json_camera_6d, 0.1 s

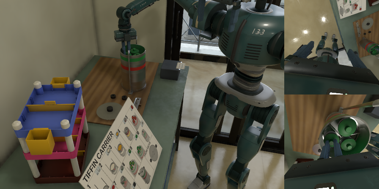R -85 -233 1450, 3 84 54, 95 -19 25, 14. L 238 -235 865, 1 80 60, -66 -44 61, 110. Base. Camera 916, -1 -80 -60
{"right": {"position": [-0.085, -0.233, 1.450], "rotation": [-0.312, -0.501, 0.807, 0.949, -0.194, 0.247], "gripper": 0.014}, "left": {"position": [0.238, -0.235, 0.865], "rotation": [-0.751, 0.399, -0.527, -0.661, -0.443, 0.606], "gripper": 0.110}, "base": [0.000, 0.000, 0.000]}

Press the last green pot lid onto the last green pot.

{"right": {"position": [-0.085, -0.233, 1.450], "rotation": [-0.312, -0.502, 0.806, 0.949, -0.194, 0.247], "gripper": 0.000}, "left": {"position": [0.238, -0.235, 0.865], "rotation": [-0.750, 0.399, -0.527, -0.661, -0.443, 0.605], "gripper": 0.110}, "base": [0.000, 0.000, 0.000]}
